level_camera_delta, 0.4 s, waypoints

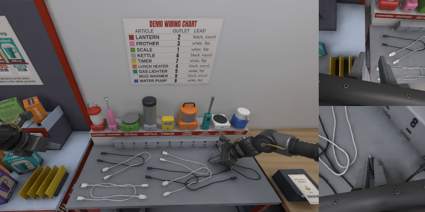R 291 668 423, -53 82 21, 37 0 93, 10. L -429 448 345, 10 86 51, 98 0 -19, 30. Base. Head -3 36. Camera 694, 0 59 81, 100 0 0

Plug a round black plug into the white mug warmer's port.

R531399507500548501490 L500500500 B500500500
